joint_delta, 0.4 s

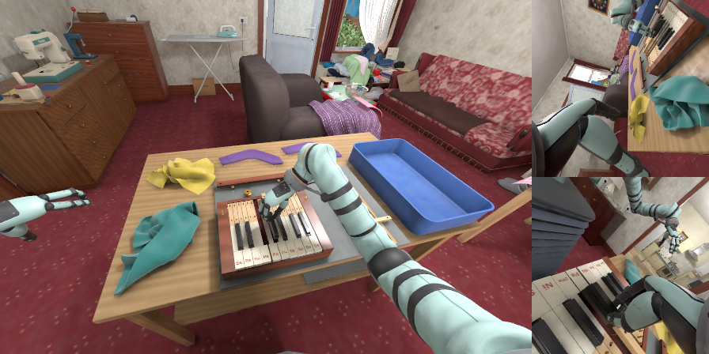R joints 45 26 -11 99 122 -127 -7, 471 -113 100, 0 9 -100, -16 98 9, 6, tips 14 31 104, 19 50 106, 4 48 106. L joints 8 72 17 129 93 -66 -3, 467 327 214, 49 10 -87, -58 78 -24, 81, tips 13 10 103, 18 -89 104, 3 -90 105. Torso joints 202. Base. Head -12 33. Camera 173 -17 547, 71 -17 -69, -20 -98 4

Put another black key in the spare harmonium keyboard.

R490491500489487501478494t499511496i500496499m500494498 Lt500500500i500500500m500500500 E501500
